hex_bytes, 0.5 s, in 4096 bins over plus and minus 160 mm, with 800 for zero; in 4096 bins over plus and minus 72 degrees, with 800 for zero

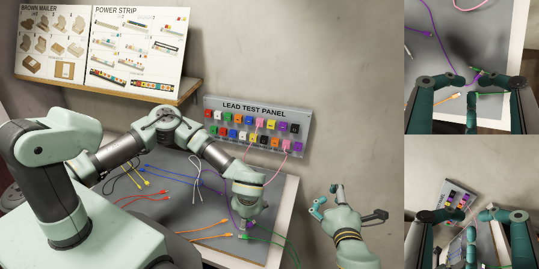R 331 594 544, 16 12 98, -2 99 -12, 27, tips 0 -21 133, 19 11 132, -19 11 133. L 105 722 593, 6 94 35, 98 -12 17, 26, tips 0 21 133, 18 -10 133, -18 -10 132. Base. Camera 799, -3 56 83, 100 6 0

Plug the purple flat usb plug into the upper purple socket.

800800800800800800CFC8008008008008008008008008007BC85780C7EF7F5810D14800800800800800800800800800800800800
